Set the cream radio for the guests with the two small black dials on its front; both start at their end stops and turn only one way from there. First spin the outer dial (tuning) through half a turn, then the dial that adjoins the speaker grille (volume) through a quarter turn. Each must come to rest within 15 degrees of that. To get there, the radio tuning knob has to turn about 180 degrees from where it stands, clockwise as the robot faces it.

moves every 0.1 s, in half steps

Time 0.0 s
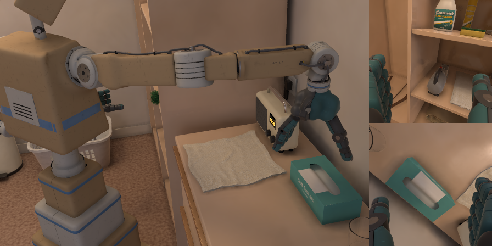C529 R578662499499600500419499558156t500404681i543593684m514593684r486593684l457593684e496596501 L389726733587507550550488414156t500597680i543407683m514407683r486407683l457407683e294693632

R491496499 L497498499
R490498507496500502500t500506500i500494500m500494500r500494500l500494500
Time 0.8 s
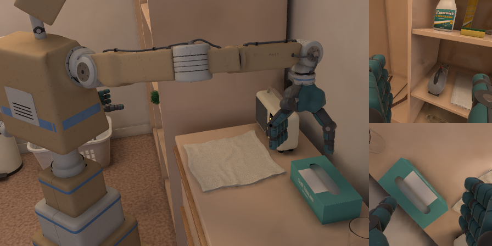C529 R573665509496598481417508555126t500421681i543573684m514573684r486573684l457573684e495592502 L389726733587507550550488414156t500597680i543407683m514407683r486407683l457407683e294693632

R464508548478492499500t500510500i500489500m500489500r500489500l500489500
R464510548478492494500t500511500i500488500m500488500r500488500l500488500
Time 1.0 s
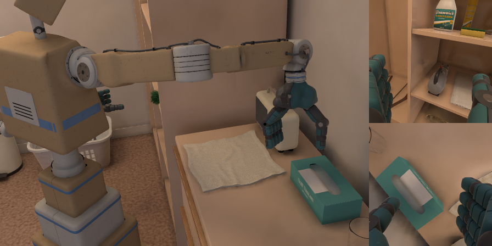C529 R570667516498595469415515551112t500428681i543565684m514565684r486565684l457565684e495593502 L389726733587507550550488414156t500597680i543407683m514407683r486407683l457407683e294693632

R461510547479494492500t500511500i500488500m500488500r500488500l500488500
R462510549483492490500t500511500i500488500m500488500r500488500l500488500
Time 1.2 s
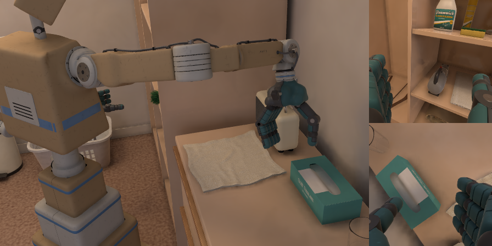C529 R566669521503592462415522547098t500434681i543558684m514558684r486558684l457558684e495592502 L389726733587507550550488414156t500597680i543407683m514407683r486407683l457407683e294693632

R461510547485490489500t500511500i500488500m500488500r500488500l500488500
R461510547486490487500t500511500i500488500m500488500r500488500l500488500
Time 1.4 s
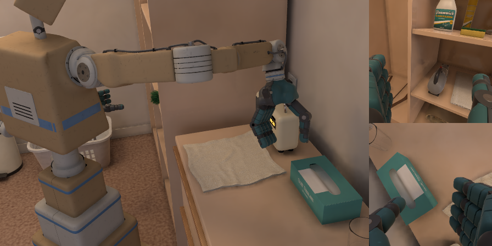C529 R563670526509589456414529542086t500439681i543551684m514551684r486551684l457551684e495593502 L389726733587507550550488414156t500597680i543407683m514407683r486407683l457407683e294693632

R459510546487490484500t500511500i500488500m500488500r500488500l500488500
R459512546490488482500t500511500i500488500m500488500r500488500l500488500
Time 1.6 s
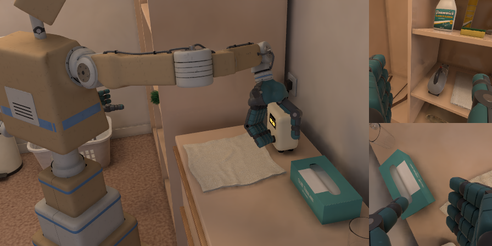C529 R559672532517586452415537537073t500445681i543543684m514543684r486543684l457543684e496596501 L389726733587507550550488414156t500597680i543407683m514407683r486407683l457407683e294693632

R459512546492486482500t500511500i500488500m500488500r500488500l500488500
R459512546494484481500t500512500i500488500m500488500r500488500l500488500
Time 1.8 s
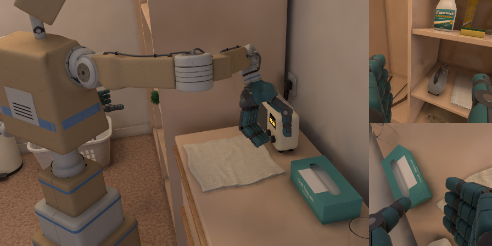C529 R556673536524584451416543532063t500449681i543538684m514538684r486538684l457538684e496599501 L389726733587507550550488414156t500597680i543407683m514407683r486407683l457407683e294693632

R459512546498484479500t500512500i500488500m500488500r500488500l500488500
R459510546501484478500t500512500i500489500m500489500r500489500l500489500
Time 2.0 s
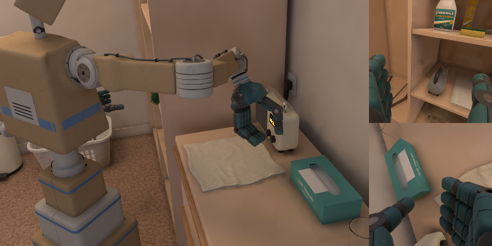C529 R551675543537580452418552525046t500457681i543529684m514529684r486529684l457529684e496603500 L389726733587507550550488414156t500597680i543407683m514407683r486407683l457407683e294693632

R459510546503482477500t500513500i500495500m500495500r500495500l500495500
R462510544506482478500t500513500i500496500m500496500r500496500l500496500
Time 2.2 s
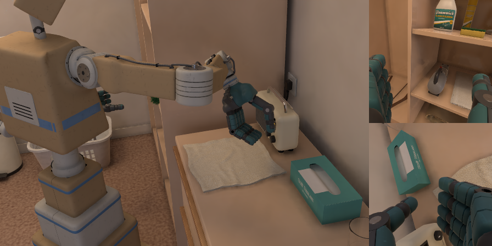C529 R547676548547577456422559520036t500463681i543525684m514525684r486525684l457525684e495607499 L389726733587507550550488414156t500597680i543407683m514407683r486407683l457407683e294693632

R464512543510482478500t500505500i500499500m500499500r500499500l500499500
R470512543511480480500t500506498i500496499m500496499r500496499l500496499
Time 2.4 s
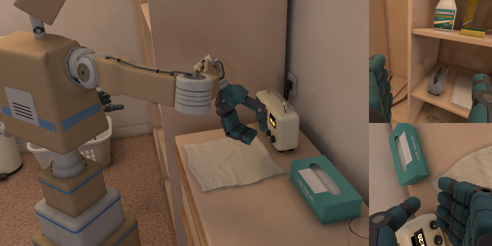C529 R544678553556574463426565517031t500467681i543524684m514524684r486524684l457524684e495613498 L389726733587507550550488414156t500597680i543407683m514407683r486407683l457407683e294693632

R475512543512478482500t500504500i500499500m500499500r500499500l500499500
R479512544511480485500t500504499i500499500m500499500r500499500l500499500
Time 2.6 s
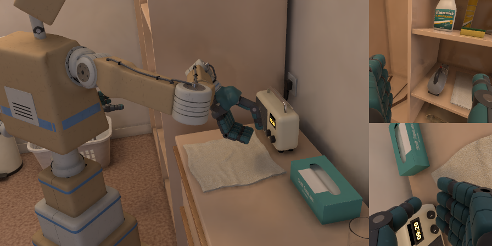C529 R542679557562572469428568515028t500469680i543523683m514523683r486523683l457523683e493619496 L389726733587507550550488414156t500597680i543407683m514407683r486407683l457407683e294693632

R485512541511480485500t500510497i500497499m500497499r500497499l500497499
R491512541509480485500t500502500i500501500m500501500r500501500l500501500
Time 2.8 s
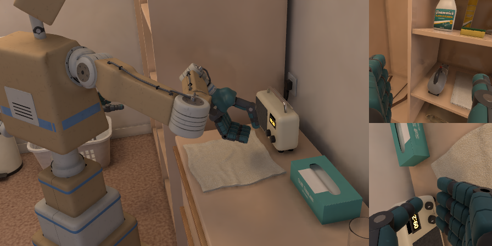C529 R541681563569569478432572512023t500473679i543522683m514522683r486522683l457522683e491628495 L389726733587507550550488414156t500597680i543407683m514407683r486407683l457407683e294693632

R495512539507480486500t500503500i500499500m500499500r500499500l500499500
R496512536505482487500t500506499i500498500m500498500r500498500l500498500
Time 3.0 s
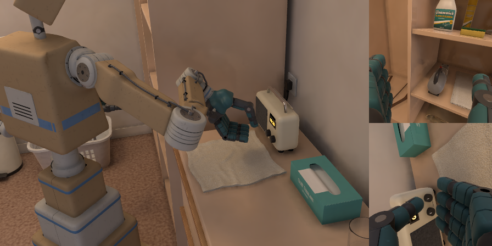C529 R541683567574566485435575509023t500474679i543522683m514522683r486522683l457522683e487638495 L389726733587507550550488414156t500597680i543407683m514407683r486407683l457407683e294693632

R496512532505482487500t500500501i500501500m500501500r500501500l500501500
R499512529503482488500
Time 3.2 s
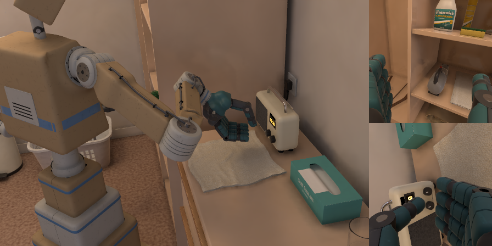C529 R541684571577563490438578506020t500475679i543522683m514522683r486522683l457522683e483646495 L389726733587507550550488414156t500597680i543407683m514407683r486407683l457407683e294693632

R499512522502482488500
R499510518502486488500
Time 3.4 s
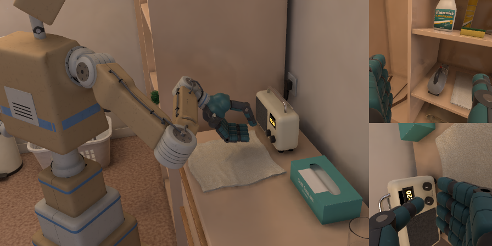C529 R541686573580560495440580503023t500474680i543523683m514523683r486523683l457523683e479652495 L389726733587507550550488414156t500597680i543407683m514407683r486407683l457407683e294693632

R497506514501488491500
R497502508500492494500
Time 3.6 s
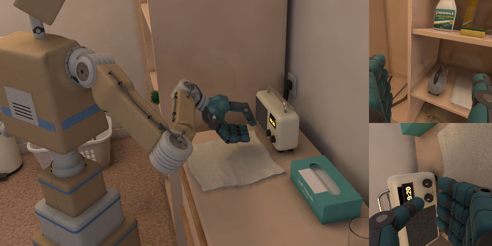C529 R541687575582557498443582501023t500474680i543523683m514523683r486523683l457523683e476656495 L389726733587507550550488414156t500597680i543407683m514407683r486407683l457407683e294693632

hold
hold
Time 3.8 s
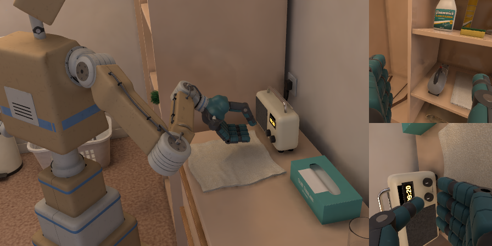C529 R541687575582557499443582500023t500474680i543523683m514523683r486523683l457523683e474657495 L389726733587507550550488414156t500597680i543407683m514407683r486407683l457407683e294693632

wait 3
R496494500
R496492500
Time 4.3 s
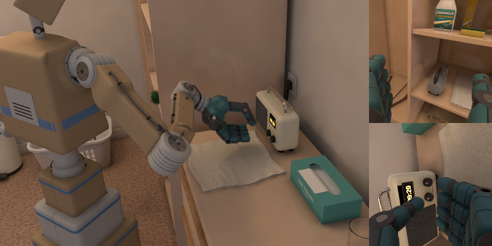C529 R541687575582557499443582500023t500474680i543523683m514523683r486523683l457523683e474657494 L389726733587507550550488414156t500597680i543407683m514407683r486407683l457407683e294693632

hold
hold
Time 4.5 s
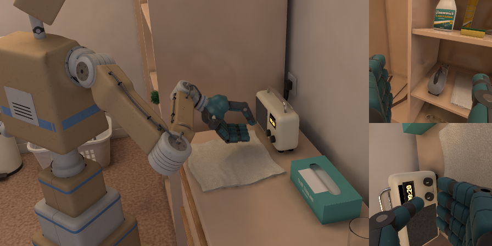C529 R541686575582557499443582500023t500474680i543523683m514523683r486523683l457523683e475657494 L389726733587507550550488414156t500597680i543407683m514407683r486407683l457407683e294693632

hold
R506502498
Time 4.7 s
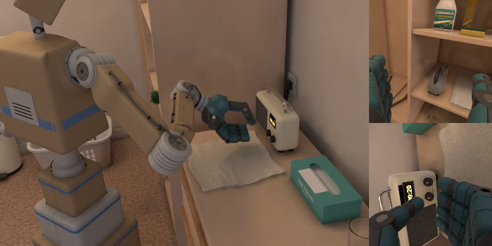C529 R541686575582557499443582500023t500474680i543523683m514523683r486523683l457523683e475657494 L389726733587507550550488414156t500597680i543407683m514407683r486407683l457407683e294693632

R514508498
R522512500
